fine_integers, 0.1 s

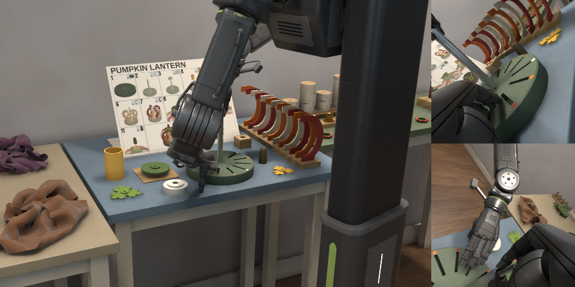R 406 -4 980, -2 0 -100, -17 99 0, 5, tips 12 27 104, 13 51 105, 5 37 55, -8 35 48, -18 35 43. L 349 93 824, 15 -25 -96, -48 83 -29, 81, tips 13 10 103, 18 -90 104, 3 -93 105, -11 -90 102, -24 -88 86. Base. Camera -771 1034 1472, 71 -61 -35, -65 -76 1
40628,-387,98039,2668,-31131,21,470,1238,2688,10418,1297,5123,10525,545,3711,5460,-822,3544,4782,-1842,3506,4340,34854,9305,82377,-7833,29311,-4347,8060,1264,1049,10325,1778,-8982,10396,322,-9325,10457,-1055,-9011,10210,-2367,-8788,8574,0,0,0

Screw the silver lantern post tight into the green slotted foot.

40685,-423,98089,2674,-31124,14,114,1238,2590,10417,1297,5225,10525,545,3711,5660,-822,3544,4882,-1842,3506,4440,34854,9277,81630,-7871,29473,-3997,7441,1263,1035,10330,1773,-8905,10425,309,-8242,10690,-1055,-9011,10210,-2367,-8788,8574,3,-1,-1
